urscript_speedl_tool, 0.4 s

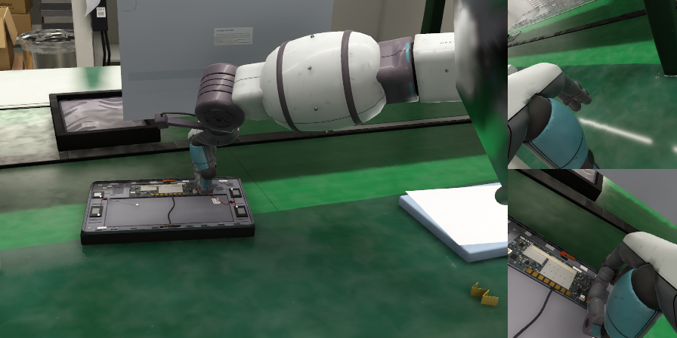R -74 502 977, 1 100 -1, -16 1 99, 0, tips 24 49 132, 28 66 135, 9 55 82. L -363 285 430, 0 100 0, 91 0 -42, 119, tips 22 14 152, 30 -130 154, 6 -130 154. Camera 534, 2 42 91, 100 -5 0

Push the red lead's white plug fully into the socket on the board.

speedl(in_tool([0.030, -0.006, -0.004, 0.00, 0.00, 0.00]), a=5) # right
rq_move(255) # right
set_thumb([-0.001, 0.004, 0.000]) # right
set_index([0.000, -0.003, -0.003]) # right
set_middle([0.000, -0.003, 0.005]) # right
speedl(in_tool([0.000, 0.000, 0.000, 0.00, 0.00, 0.00]), a=5) # left
rq_move(0) # left
set_thumb([0.000, 0.000, 0.000]) # left
set_index([0.000, 0.000, 0.000]) # left
set_middle([0.000, 0.000, 0.000]) # left
